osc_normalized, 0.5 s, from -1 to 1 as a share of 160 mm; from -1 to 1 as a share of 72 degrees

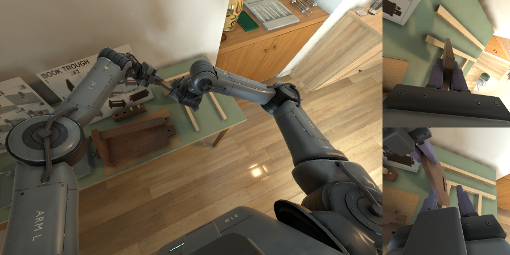R 607 -115 206, 78 1 -63, 33 -86 38, 44. L 713 -51 160, 19 -52 -83, 29 -78 55, 18. Base. Camera 211 -22 703, 33 -14 -93, -39 -92 0

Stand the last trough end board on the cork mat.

[0.025, 0.249, -0.137, -0.076, -0.041, 0.008, 0.07, 0.013, 0.041, 0.018, 0.041, 0.010, 0.007, 1.00, 0.000, 0.000, 0.000]
